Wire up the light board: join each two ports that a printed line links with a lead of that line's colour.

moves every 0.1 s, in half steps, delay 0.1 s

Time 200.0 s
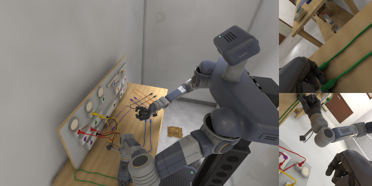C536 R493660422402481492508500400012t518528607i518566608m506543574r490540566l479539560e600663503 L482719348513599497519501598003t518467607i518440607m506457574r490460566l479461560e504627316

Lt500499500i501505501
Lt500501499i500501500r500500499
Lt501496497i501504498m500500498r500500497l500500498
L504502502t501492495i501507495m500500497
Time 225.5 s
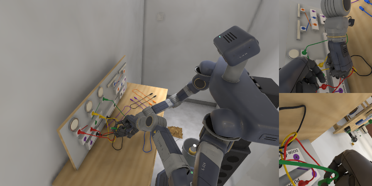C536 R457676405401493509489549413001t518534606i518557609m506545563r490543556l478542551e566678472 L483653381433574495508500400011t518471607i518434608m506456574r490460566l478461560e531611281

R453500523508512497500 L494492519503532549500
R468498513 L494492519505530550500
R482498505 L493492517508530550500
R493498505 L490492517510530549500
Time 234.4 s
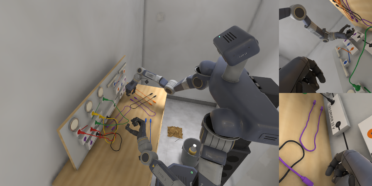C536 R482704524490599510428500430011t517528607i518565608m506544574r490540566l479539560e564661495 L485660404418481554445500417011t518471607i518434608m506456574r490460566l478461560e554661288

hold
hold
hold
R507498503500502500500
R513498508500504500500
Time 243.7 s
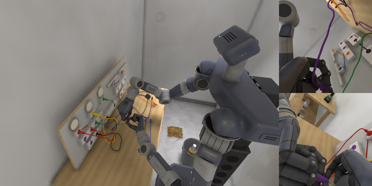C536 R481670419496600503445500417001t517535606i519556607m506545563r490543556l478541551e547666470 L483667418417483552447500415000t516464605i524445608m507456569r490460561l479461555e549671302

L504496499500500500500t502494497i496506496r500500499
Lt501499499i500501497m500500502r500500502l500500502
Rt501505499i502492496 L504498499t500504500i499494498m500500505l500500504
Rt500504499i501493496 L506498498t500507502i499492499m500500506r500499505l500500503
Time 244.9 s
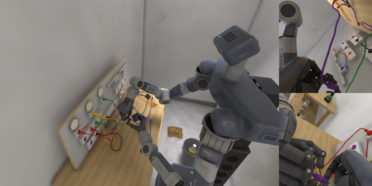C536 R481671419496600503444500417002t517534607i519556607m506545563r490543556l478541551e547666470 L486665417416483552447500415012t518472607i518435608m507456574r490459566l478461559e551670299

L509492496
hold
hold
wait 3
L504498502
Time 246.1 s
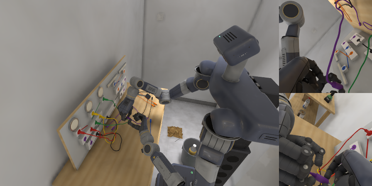C536 R481671419496600503445500417002t517534607i519556607m506545563r490543556l478541551e547666470 L487663416416483552447500415011t518472607i518435608m507456574r490459566l478461559e551669298

L487512509507496510500
L488512511508496511500t500496500i500504500
L491512508504498509500
L495510506502498506500t500496500i501505500
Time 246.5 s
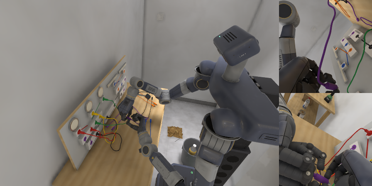C536 R481671419496600503445500417002t517534607i519556607m506545563r490543556l478541551e547666470 L484666418417475549449500414010t518471607i518435608m507456574r490459566l478461559e555674304

L495504503502498503500i501505500
Lt500498500i501505500
L501500502501500502500t500498500i500505500
Rt500504498i501495497 Lt500501500i500501500
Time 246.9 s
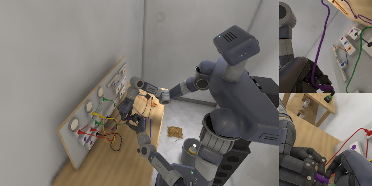C536 R481671419496600503444500417002t517534607i519556607m506545563r490543556l478541551e547666470 L483667419417472548450500413003t518467607i519441608m507456574r490459566l478461559e555676306

Lt500496497i500505497m500500499r500500499
L502498499t501491495i502509495m500500497r500500497l501500497
Lt501488494i502512493
Lm500500497r500500497
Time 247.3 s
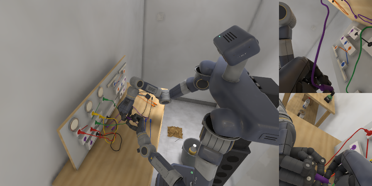C536 R481671419496600503445500417002t517534607i519556607m506545563r490543556l478541551e547666470 L483667419417471548450500413001t518466606i518443608m507456573r490459565l479461558e556677307

Lm500500497r500500497l501500498
Li502512494m500500497l500500498
Rt501503499i501496498 Lt501489494m500500497r499500497l500500498
Rt500501500i500499500 Lm500500497r499500497l500500498
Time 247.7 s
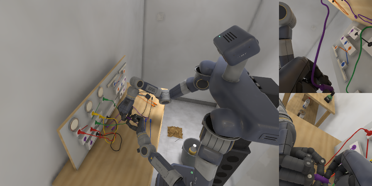C536 R481671419496600503445500417002t517534607i519556607m506545563r490543556l478541551e547666470 L483667419417471548450500414001t518465606i518443608m507456568r490460561l479461555e555677307

R501498502t500499500i500501500
Rt500498500i500502500 Lt501488494m500500497r500499497l500499498
R501496502t500496500i500503500
R501492502t500495500i499504500 Li502513493m500500497
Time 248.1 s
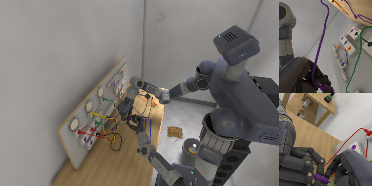C536 R480670419496600503444501417005t517532607i519559608m506545563r490543556l478541551e547666470 L483667419417471548450500413001t518465606i518443608m507456565r490459557l478460552e555677307

R498484501t500493500i498511500m500499505r500498504l500500503 Lm500499498r500499499l500499499
R495474503i499509500m500498507r500499504l500499503
R493468505t501501500i500502500m500498507r500498507l501498506 L502498499498500501500
R496472505m500500506 L498500494496500501500t503489495i496510494m500500499r500499499
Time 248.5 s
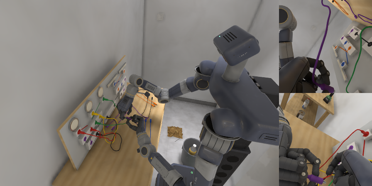C536 R479666420496600503445500417015t517526607i517568608m506543569r490541560l478540555e544663471 L483667418417471548450500413000t516465606i525445609m507455563r490458556l478459551e555676307

R498478508500502500500t500503500m500500504r500500504l500500503 L491502487490498502500t503493497i495506496l500499499
R501482519500508500500m500500503r500500502l500500502 L480504475482496505500t503495497r500499499
R506484533500516500500r500500502l500500502 L472506463475496505500
R511486551501526502500 L460510450466492507500t501494497
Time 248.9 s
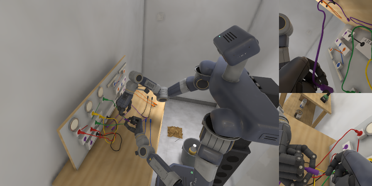C536 R479662423496600503441500419011t517529607i518565608m506543573r490541564l478540558e543661471 L479668414417474549452490413001t517466606i520444609m507455562r490457556l478458550e553673303

R518492568502536503500r500500501 L452512441458490510500
R521502583502546503500 L447512434452488511500
R521514593504552502500 L443512432449486511500
R513526596504556502500e547528519 L443512432451486510500t501493497
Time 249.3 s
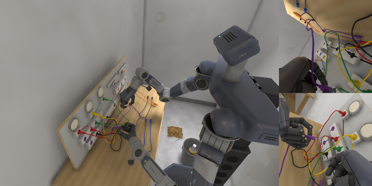C536 R482661439496600506420500440010t517529607i518565608m506543574r490541566l479540559e549665475 L468671401415484550460458418002t517466606i519444609m507455562r490457555l478458550e542656290

R502534594504556502500e544526514 L443514432451484510500i501508496
R488542591503556501500 L441514436452484509500t501492497
R477546586504556499500 L440512445457484508500i501508495
R471548584506556501500 L440508459466486507500i501509495
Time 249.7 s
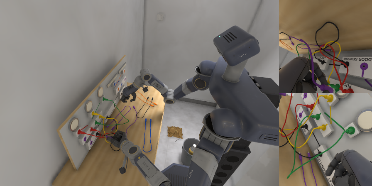C536 R481670459498600509402500479010t517529607i518565608m506543574r490541566l479540559e559671478 L455675387410495543473429435001t517466606i519444609m507455562r490457555l478458550e529631285

R470546579506552501500 L443506471475490505500
R475542569504544499500 L453504484483492504500t501491496
R480532555504536499500 L462500495490496502500
R485522537504524502500 L474500501
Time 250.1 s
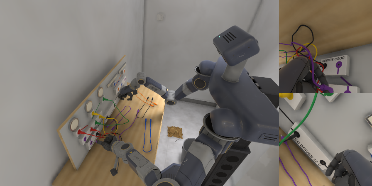C536 R474680477503599512402501518010t517529607i518565608m506543574r490541566l479540559e561673477 L442676381407499537480418447001t517466607i519444609m507455562r490457555l478458550e518615292

R492512523503514501500 L485500503i501510494
R497506509501508502500 L494498502t502490495
hold
R502498499500500500500 L503498501
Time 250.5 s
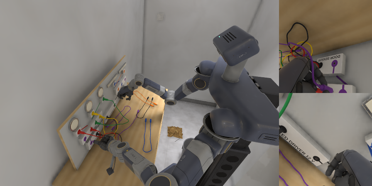C536 R472682480503599513403500525010t517529607i518565608m506543574r490541566l479540559e561673476 L439676381407499537480417447001t517466606i518444609m507455562r490457555l478458550e517614294

hold
Lt501489495i502511494
R503500501 L501500502500498500500t502487493i503513492m500500501l501501501
L498500504498496497500t502481489i504518488r500500501
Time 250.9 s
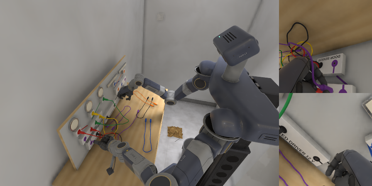C536 R472682480504599513403500525010t517529607i518565608m506543574r490541566l479540559e561673477 L439677382407499537480417447001t517466606i518444609m507455562r490457555l478458550e517615294

L493498507497492492500t503480488i505519487
L483496507
L476498507t503479488i505520486r499499499
L474498508
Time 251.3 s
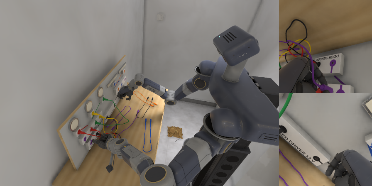C536 R473682480504599513403500525010t517529607i518565608m506543574r490541566l479540559e561673477 L435677383406503533479417448001t517465607i518444609m507455563r490457556l478459551e513610299

L475498505m500500499
L480498506
L486498505
L488498504
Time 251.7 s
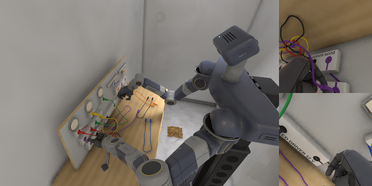C536 R473682480504599513403500525010t517529607i518565608m506543574r490541566l479540559e561673477 L430677384406503533479418448001t517465607i518444609m507455562r490457556l478459551e510610302

L485498503
L483496504
L482496503t503479486i505521484
L477498502t503477485i505522483
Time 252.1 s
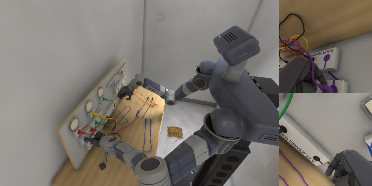C536 R473682480503599513403500525010t517529607i518565608m506543574r490541566l479540559e561673477 L428676385406503534479418448001t517465606i518443609m507455562r490457556l478459551e509609304

L474498501
L477498499t504477486i505522484
hold
hold
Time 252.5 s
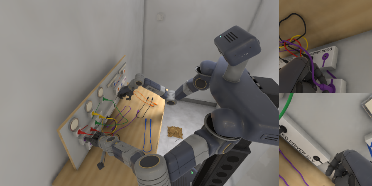C536 R473682480503599513403500525010t517529607i518565608m506543574r490541566l479540559e561673477 L426676386406503534478418448001t516465606i519444608m507455562r490457556l478459551e508609305

L492498498
L498498497
L503498498
L506500498
L506500498
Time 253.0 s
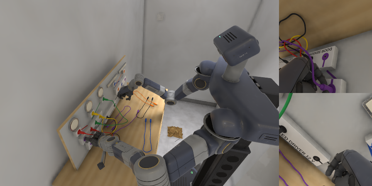C536 R472682480504599513403500525010t517529607i518565608m506543574r490541566l479540559e561673477 L427676386406503534479417448001t516465607i519444609m507455562r490457556l478459551e509609305

hold
hold
hold
R513502501 L506500498t503480487i504518486m500500501r500500501
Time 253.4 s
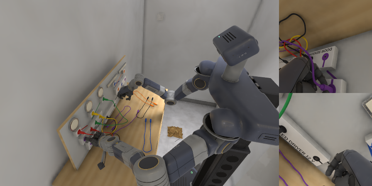C536 R472682480504599513403500525010t517529607i518565608m506543574r490541566l479540559e561673477 L427676386406503534479417448001t516465607i519444609m507455562r490457556l478459551e509609305

R527508503500498500500 L508500497t501493495i501504494m500501505l500500502
R546516510500496500500 Lt499510500i498485499m499499508r500501505l501502506
R564524514500496500500 L510498498t499517500i497479499m499501509r500502505l501502507
R577534517500494500500 L518498497t499519500i497478500m500501507r500502505
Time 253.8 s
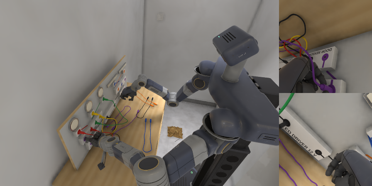C536 R479685482503599513403500523010t517529607i518565608m506543574r490541566l479540559e566676476 L427677385406503534479418448008t516469606i518437607m506455568r490458559l479460555e509609304

R584544519500494500500 L522496497t499511500i498484499r500501504l500500503
R574552519500494500500 L537500497t501504500i499491499m500500502r500501505l500500502
R558556513 L551502496r500500503
R537552508502498499500 L568504496t501500500i500502500r500500502
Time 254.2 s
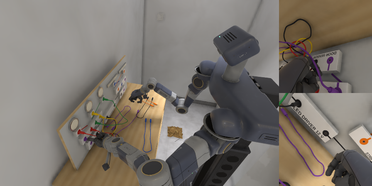C536 R496695486502599513402500519010t517529607i518565608m506543574r490541566l479540559e583685467 L434677384406503533479417448032t516484607i515417607m506457574r490460565l478461559e511610301

R522544504502498499500 L583502496502500499500t500497500i501508501e532526458
R511532502e514502485 L587500503509504499500t501488500i502516501e538538454
R504520502e509502496 L586494511517506496500e542546456
R500510500 L579488518527508493500t501494500i501505500e551558455
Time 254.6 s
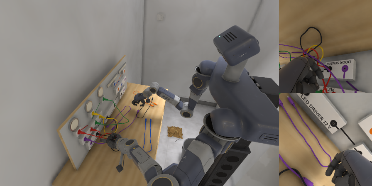C536 R500703486503599514402500518010t517529607i518565608m506543574r490541566l479540559e590687459 L451677384406502535477420444020t516477607i517428608m506456574r490459566l479461560e518615293

L570480524533512492500t500498498i500503498m500500499r500500499l500500499e559572459
L565474530542514490500t499506500i500503500m501500500r500501500l501500500e568586465
L558466535551516489500t500501500m500500501
L557466536552516488500t500498500m500500501
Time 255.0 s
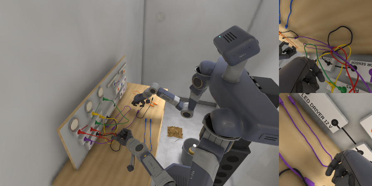C536 R499704486503599514402500518010t517529607i518565608m506543574r490541566l479540559e591687459 L467671392411497545465445425017t516476607i517434608m507456574r490460566l479461560e535635283

L557466536552514488500t501496500
L554466536551512489500t501495498i501506498m500500499r500499499l500500499
L551468535548512489500t501489495i502513494m500500497r500500497l500500497
L545474530541510489500t500498499i500503499m500500499r500499500l500500499
